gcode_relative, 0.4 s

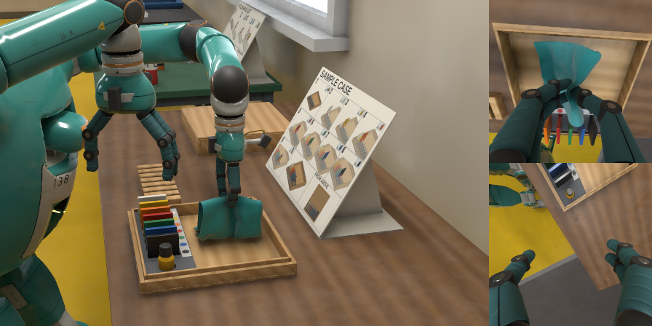R 373 -297 273, 1 0 -100, 99 -12 1, 109, tips 0 -64 145, 12 63 147, -12 63 146. L 490 -28 102, 0 0 -100, 35 -94 0, 0, tips 0 7 145, 12 -5 146, -12 -6 146. Base. Camera 647 -1191 638, -10 93 -36, 99 11 0

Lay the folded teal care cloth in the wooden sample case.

T1 G91 G1 X0.0 Y0.0 Z0.0 A0.0 B0.0 C0.0 S109.8
T2 G91 G1 X16.9 Y-46.3 Z-41.6
